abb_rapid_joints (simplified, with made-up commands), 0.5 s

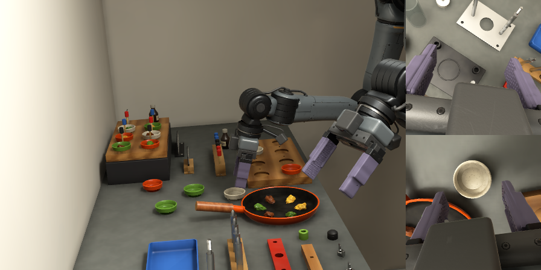R joints 7 4 -13 100 4 -93 18, 509 -190 60, 24 -4 -97, -15 -99 0, 73. L joints -2 1 16 137 5 -90 -2, 462 383 269, 67 22 -71, 31 -95 0, 94. Torso joints 480. Base. Camera 792 1320 673, -12 -95 -30, -99 15 -7
T_ROB_R: MoveAbsJ [7.2,4.0,-13.4,100.3,4.3,-93.3,18.0], v10, fine, tool0;
T_ROB_R: g_MoveTo 73.4;
T_ROB_L: MoveAbsJ [-2.4,1.0,16.3,137.2,4.6,-90.1,-2.4], v10, fine, tool0;
T_ROB_L: g_MoveTo 94.0;
Set_torso [479.8];
Set_base [0.0,0.0,0.0];

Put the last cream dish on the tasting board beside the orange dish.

T_ROB_R: MoveAbsJ [8.9,3.1,-12.6,93.5,4.0,-88.5,17.3], v80, fine, tool0;
T_ROB_L: MoveAbsJ [-2.5,0.9,16.4,137.3,4.6,-90.1,-2.4], v10, fine, tool0;
Set_base [-0.1,0.0,0.0];
